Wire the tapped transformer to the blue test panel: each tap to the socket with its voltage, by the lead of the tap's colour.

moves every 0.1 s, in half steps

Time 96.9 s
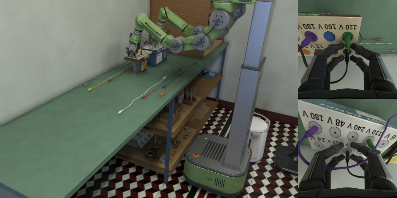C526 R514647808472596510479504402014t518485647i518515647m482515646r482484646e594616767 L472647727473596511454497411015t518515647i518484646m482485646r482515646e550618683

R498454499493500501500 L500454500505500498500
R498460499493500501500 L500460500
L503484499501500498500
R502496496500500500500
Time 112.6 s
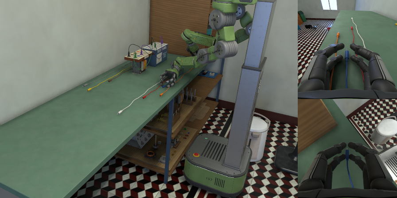C526 R600667796542574552555525420003t518491647i518510647m482511647r482488647e646623739 L531682677453529416413500549012t518513647i518485647m482480648r482517648e594630669

Lt500495500i500505500m500508499r500493499
Rr500517493 Lt500494500i500506500m500509499r500492499
Lt500494500i500505500r500493499
Rr500518492 Lt500494500i500505500m500509498r500493499
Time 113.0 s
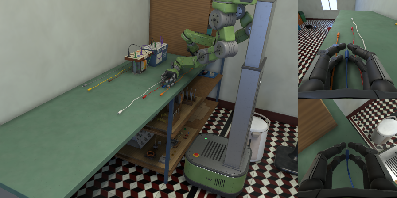C526 R600667796542574552554525420003t518491647i518510647m482511647r482488647e646623739 L531682677453529416413500549000t518506647i518491647m482481648r482512647e594630669

Lt500494500i500506500m500510498r500493499
Lt500505499i500499499r500498499
Rm500483492r500519491 Lm500512497
Lm500513497r500500499
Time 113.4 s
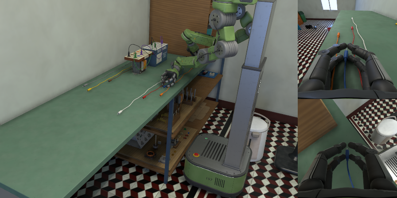C526 R600667796542574552554525420003t518491647i518510647m482511647r482488647e646623739 L531682677454529416413500549000t518508647i518491647m482482649r482509647e594630669

Lt500502500i500499500m500514496r500500499
R495496498r500519491 L500504496m500515495
R477482497500500511500r500520491 L497490497504500502500m500516495
R458466497499502522500 L496472500507498503500m500515495
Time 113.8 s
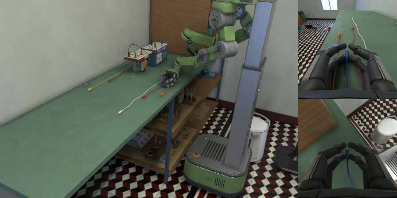C526 R598666795540576552554527420003t518491647i518510647m482511647r482489647e646623739 L531681677454530416413500549003t518510647i518490647m482489647r482513647e594630668

R450458495497502527500m500482492r500520490 L493460506517494505500m500513496
R450456493496502529500 L493458510525492507500r500494498
R450456493498500530500r500521490 L491458511532490507500r500492498
R450456493498502530500 L490460513535490509500m500509496r500490497
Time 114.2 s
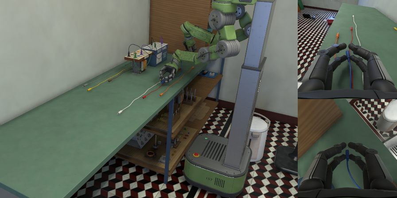C526 R587657794525583550547535419003t518491647i518510647m482511647r482489647e643622740 L529673679457542420410489543003t518510647i518490647m482492647r482516648e595626665

R450458495496502529500r500521490 L490462513538488508500m500508496r500489497
R452462494497502527500m500481491 L490466513534488506500r500488497
R469476495499500517500r500522490 L492478508522492505500m500508496r500487496
Lm500508496r500487496
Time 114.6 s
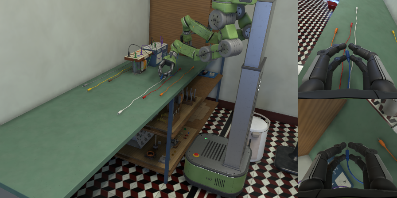C526 R577650793510587548539541418003t518491647i518510647m482511647r482489647e639622741 L527667682460557428408476532003t518510647i518490647m482491647r482514648e595624663

Rr500522489 L503498499m500508495r500486495
L503498499r500486495
Rm500480491r500523489
Rm500480490 Lr500486494
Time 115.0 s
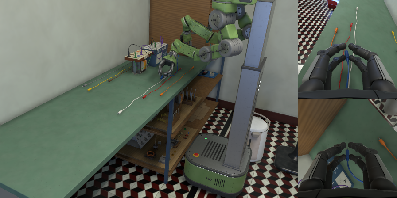C526 R577650793510587548539541418003t518491647i518510647m482511647r482489647e640622741 L527667682460557428409475532003t518510647i518490647m482489647r482512648e596624663

Lm500511495
Rr500523488 Lm500512495
L503500499r500487494
Rm500479490 Lm500513495
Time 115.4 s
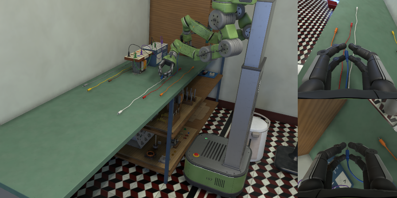C526 R577650793510587548539541418003t518491647i518510647m482511647r482489647e640622741 L527667682460557428409475532003t518510647i518490647m482488647r482511647e596624663

Rr500524488 Lr500486494
Lm500514495
R500498500499500502500m500479489 L501498498502500501500r500486494
R484486497498500510500m500478489 L497488503512498503500m500515495
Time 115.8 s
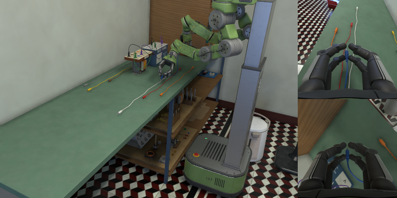C526 R577650794510587548539541418003t518491647i518510647m482511647r482489647e640622741 L527667682459557429409475532003t518510647i518490647m482488647r482511647e596625663

R463470495497502521500 L494474508526492505500m500515494
R450460493499502528500 L490464513536488507500m500516494
R448458494498502530500r500525487 L490464513538488508500m500516493r500486493
R448458494496500529500 L489464515537490510500m500517493
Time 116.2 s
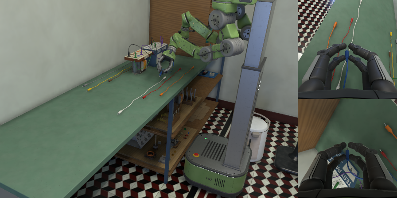C526 R567643793495588547530546416003t518491647i518510647m482511647r482489647e636623742 L525662684461570440408465519003t518510647i518490647m482488647r482511647e596624661

R448458494496500529500m500477489 L489466515535490509500r500485493
R448462494497502527500m500477488 L489466515536488507500
R448462494497504527500 L490466513538488508500m500517492
R448464494494504524500 L491466516538488508500m500518492
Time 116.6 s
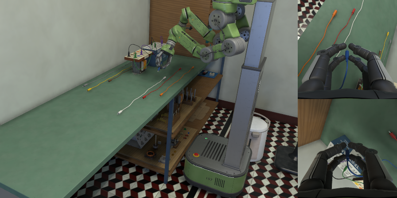C526 R555635792479587545520549415003t518491647i518510647m482511647r482489647e630623744 L523655688461582458410457501003t518510647i518490647m482488647r482511647e596624659

R448470494489506519500 L491466516535488509500e501500494
R447478496485510515500m500476488r500526486 L491466516535488509500r500484493
R448484499482514512500 L491468516538490508500m500519492
R448486499479516508500 L491468516538490508500m500519491
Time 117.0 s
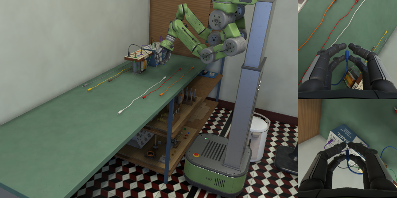C526 R545631791472588539510543410003t518491647i518510647m482511647r482489647e620620748 L521649692459587474413454484003t518510647i518490647m482488647r482511647e596625658

R448486499478516505500 L488468517538488508500
R448488499476514505500 L487468518536488507500m500519491
R448488499476514505500m500476487 L487468520534488506500m500520491r500483493
R449488497478516505500m500475487r500527486 L477464531533490499500
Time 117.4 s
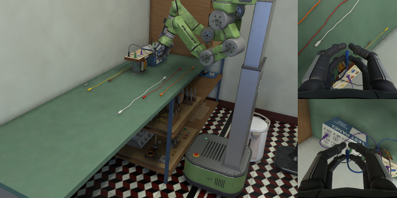C526 R532628791473593525497525403003t518491647i518510647m482511647r482489647e608614753 L517642697455589497418457463003t518510647i518490647m482489647r482511647e595628658

R451486498478516505500 L465460544531490490500
R448488499478516505500r500527485e443488529 L449454556527492479500m500520490e461480524
R445490500478514505500 L438450566525494474500r500482492e403434551
R446494498481512504500 L433448571523494469500e392426557
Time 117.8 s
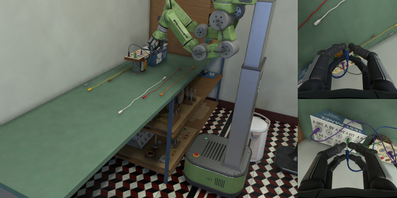C526 R521626790473595513485509402003t518491647i518510647m482511647r482489647e597610758 L508634709466593512416476451003t518510647i518490647m482489647r482511647e581620666

R445498495483510503500 L431448572520494470500m500521490r500481492
R444506493489508504500m500474487 L434470565517496477500e411436542
R448514490495504502500r500528485 L436490559514498484500e425456535
R458526490497502501500m500474486 L447520546510498491500m500521489r500481491
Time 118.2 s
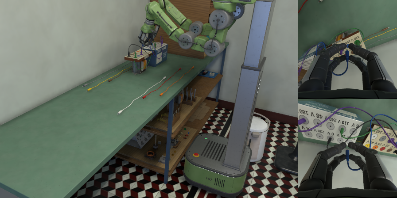C526 R508628789472596506479501402003t518491647i518510647m482511647r482489647e588606761 L494627723483596522416498446003t518510647i518490647m482489647r482511647e562607675

R470532493 L459540532505500498500r500480491
R485522495 L477536516
Rr500528484 L495518507
Rm500473486 Lm500522489
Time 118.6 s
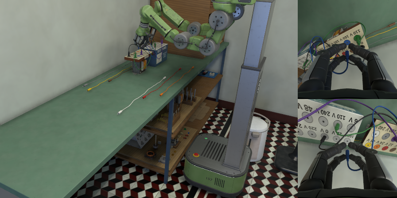C526 R504633788472596506479500402003t518491647i518510647m482511647r482489647e586608761 L488633728485596524416500446003t518510647i518490647m482489647r482511647e557609678

R505498498 Lr500479490
hold
Rr500529484
Rm500473485 Lr500478490
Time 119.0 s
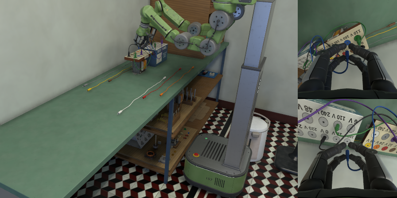C526 R504633788472596506479500402003t518491647i518510647m482511647r482489647e586608761 L488634728484596525416500446003t518510647i518490647m482489647r482511647e557609678

R502500501m500472485
L503498499
Lm500523488r500478489
hold
Rr500529483 Lr500477489
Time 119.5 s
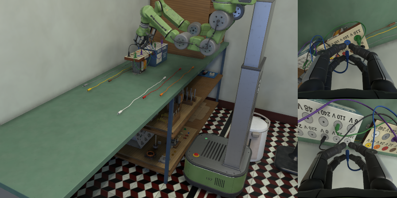C526 R504633788472596506479500402003t518491647i518510647m482511647r482489647e586608761 L488634728484596525416500446003t518510647i518490647m482489647r482511647e557609678

R502504501 L503504499
R502518501499500502500r500530483 L502518501499500502500
R503532499m500471484 L502530501
R503538499497500501500 L502536501500500504500r500477489
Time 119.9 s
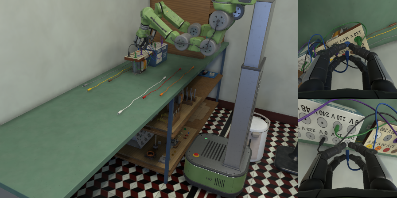C526 R504637788471596506479499402003t518491647i518510647m482511647r482490647e587611761 L488637728484596524416499446003t518510647i518490647m482489647r482511647e558612678

R503532499497500501500 L500530500m500524488r500476488
R503524499 L502522501
R503516499 L501514498m500524487
R502508501 L503510499
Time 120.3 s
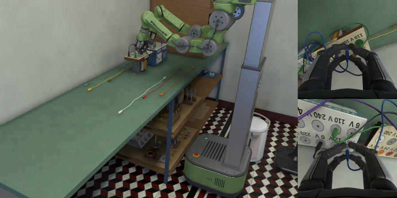C526 R504642788471596504479498402003t518491647i518510647m482511647r482490647e588614761 L488642729482595524416498446003t518510647i518490647m482489647r482511647e559615677

R500506500m500470484 L500506500499500502500
R500504500 L501504503r500475487
R500504500m500470483r500531482 L501504503
R500504500 L502504501m500525487
